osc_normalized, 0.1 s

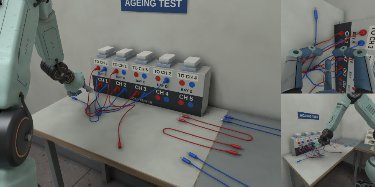R 462 356 103, 68 28 -67, 71 -45 54, 28, tips 0 -23 133, 18 11 133, -19 11 132. Base. Camera -153 -468 546, 71 56 -43, 61 -79 -3

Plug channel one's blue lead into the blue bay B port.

[-0.017, 0.077, -0.014, -0.021, 0.054, 0.138, 0.62, 0.000, 0.000, 0.000, 0.000, 0.000, 0.000, 0.000, 0.000, 0.000, 0.000, 0.000, 0.000]
